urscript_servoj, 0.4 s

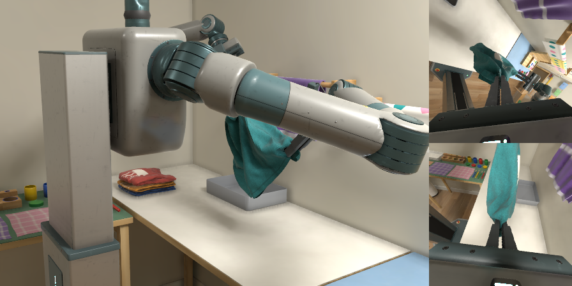R joints 60 56 -63 125 99 -59 -31, 486 -106 328, 0 73 -69, 100 0 0, 8. L joints 100 61 -81 122 121 -67 101, 485 159 490, 0 -62 -78, 63 -61 48, 4. Torso joints 818. Base. Camera -462 -1117 631, 54 81 -20, 83 -55 1
servoj([1.0486, 0.9759, -1.1023, 2.1762, 1.7350, -1.0256, -0.5344]) # right
rq_move(240) # right
servoj([1.7385, 1.0586, -1.4197, 2.1316, 2.1104, -1.1773, 1.7546]) # left
rq_move(247) # left
set_torso([0.818])
set_base([0.000, 0.000, 0.0000])

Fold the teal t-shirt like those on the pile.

servoj([0.9467, 0.9663, -1.1249, 2.1597, 1.6760, -0.9366, -0.5909]) # right
rq_move(243) # right
servoj([1.8115, 0.9585, -1.3505, 2.0951, 2.1443, -1.2605, 1.6340]) # left
rq_move(244) # left
set_base([0.000, 0.000, -0.0003])
